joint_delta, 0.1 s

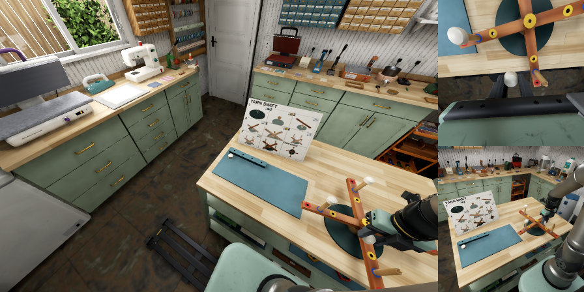R joints 4 2 -27 132 2 45 -31, 329 -169 196, 0 0 -100, -3 -100 0, 31. Torso joints 586. Base. Camera 2 190 727, 59 34 -73, 50 -87 0

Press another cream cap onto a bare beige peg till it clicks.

R546499463474497527420490 B500500500
